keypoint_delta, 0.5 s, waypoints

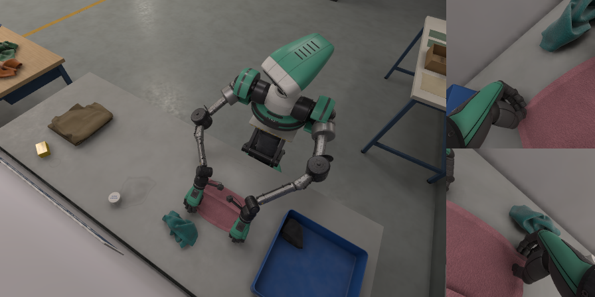R -79 1146 424, 1 100 0, -50 1 -86, 27, tips 15 28 123, 21 69 125, 4 70 125, -13 67 122, -28 69 109. L 115 1146 293, 4 100 8, 50 -9 86, 0, tips 16 -43 122, 21 -57 125, 4 -57 124, -12 -53 122, -27 -56 109. Base. Camera 1161, 4 82 57, 100 -5 0

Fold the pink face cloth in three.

R503501504490501483509500516t500512497i500492499m500493500r500495500l500496500 L500501500t500495498i499505498m500501499r500500500l500499500 B500500500
